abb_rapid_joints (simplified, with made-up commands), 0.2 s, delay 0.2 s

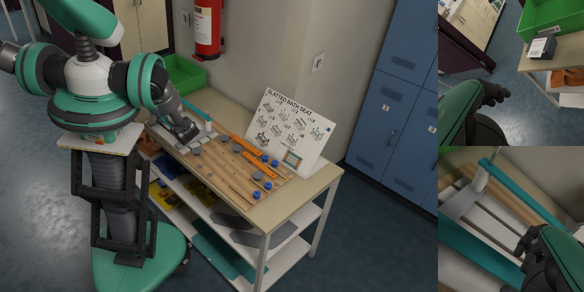R joints 14 20 -49 101 -13 -92 85, 407 -111 115, -1 0 -100, 79 -61 -1, 26, tips 16 18 107, 16 76 108, 6 43 74, -10 40 66, -21 39 59. L joints 23 123 -50 138 56 -24 58, 329 378 331, 0 0 -100, -100 -1 0, 96, tips 15 12 123, 21 -106 124, 4 -106 125, -13 -107 122, -28 -104 102. Torso joints 420. Base. Camera -1022 -634 1220, 75 13 -65, 18 -98 2
T_ROB_R: MoveAbsJ [13.6,20.2,-48.8,100.7,-13.0,-92.1,85.2], v10, fine, tool0;
T_ROB_R: g_MoveTo 26.4;
T_ROB_R: Set_thumb [16.3,18.1,106.5];
T_ROB_R: Set_index [16.4,75.6,108.0];
T_ROB_R: Set_middle [6.4,43.4,73.6];
T_ROB_R: Set_ring [-9.9,40.0,65.6];
T_ROB_R: Set_little [-21.1,38.9,59.3];
T_ROB_L: MoveAbsJ [23.1,123.3,-50.3,137.8,56.5,-23.7,58.2], v10, fine, tool0;
T_ROB_L: g_MoveTo 96.0;
T_ROB_L: Set_thumb [15.1,12.0,123.1];
T_ROB_L: Set_index [21.1,-105.7,124.2];
T_ROB_L: Set_middle [4.0,-106.2,125.3];
T_ROB_L: Set_ring [-12.5,-106.9,121.5];
T_ROB_L: Set_little [-28.1,-104.4,102.2];
Set_torso [419.7];
Set_base [0.0,0.0,0.0];

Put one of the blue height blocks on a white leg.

T_ROB_R: MoveAbsJ [14.9,20.9,-48.5,104.5,-11.6,-95.9,83.9], v80, fine, tool0;
T_ROB_R: g_MoveTo 26.0;
T_ROB_R: Set_thumb [16.3,18.1,106.6];
T_ROB_R: Set_index [16.3,75.3,107.9];
T_ROB_R: Set_middle [6.5,43.4,73.7];
T_ROB_R: Set_ring [-9.9,40.1,66.2];
T_ROB_R: Set_little [-20.9,39.5,58.7];
T_ROB_L: MoveAbsJ [23.1,123.2,-50.4,137.8,56.3,-23.7,58.2], v10, fine, tool0;
Set_base [-0.1,0.0,0.0];
